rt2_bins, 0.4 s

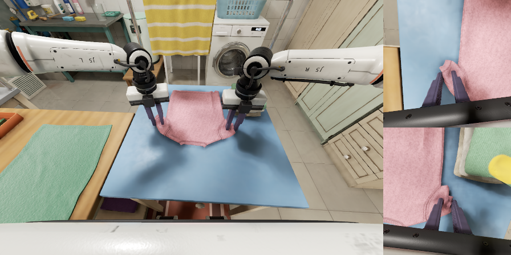R 471 -165 816, 0 0 -100, -4 -100 0, 23. L 498 143 816, 0 -1 -100, 17 -99 0, 23. Base. Head 0 52. Camera 144 0 1229, 62 0 -79, 0 -100 0

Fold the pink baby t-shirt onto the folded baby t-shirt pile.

0 128 130 128 127 127 128 228 128 125 128 129 128 128 229 128 128 128 128 128
